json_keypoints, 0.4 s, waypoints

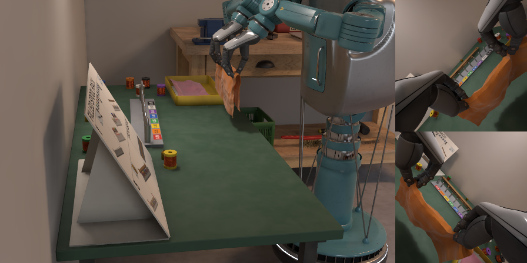R 502 67 184, 0 0 -100, 99 13 0, 0, tips 15 39 123, 22 52 125, 4 53 124. L 502 231 184, 0 0 -100, -99 15 0, 0, tips 15 -40 124, 22 -53 125, 5 -52 125. Base. Camera 892 1693 535, -18 -92 -34, -98 18 3
{"right": {"points": [501.4, 67.0, 304.1, 491.7, 65.7, 184.1, 511.5, 68.3, 184.2], "thumb": [15.4, 38.9, 123.4], "index": [21.5, 52.2, 125.2], "middle": [4.2, 53.2, 124.2]}, "left": {"points": [502.0, 230.7, 304.3, 492.3, 232.3, 184.3, 512.0, 229.4, 184.3], "thumb": [15.4, -39.8, 123.7], "index": [21.8, -52.8, 125.2], "middle": [4.6, -51.7, 124.5]}, "base": [0.0, 0.0, 0.000]}

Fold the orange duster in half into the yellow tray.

{"right": {"points": [499.9, 60.0, 304.1, 489.7, 58.4, 184.2, 509.5, 61.3, 184.1], "thumb": [16.4, 46.3, 121.2], "index": [20.2, 46.0, 123.2], "middle": [4.3, 53.9, 124.3]}, "left": {"points": [500.1, 223.5, 304.3, 490.1, 225.2, 184.3, 510.4, 222.2, 184.4], "thumb": [16.1, -46.3, 121.4], "index": [20.3, -46.5, 123.0], "middle": [3.9, -50.5, 124.0]}, "base": [0.1, 0.0, 0.000]}
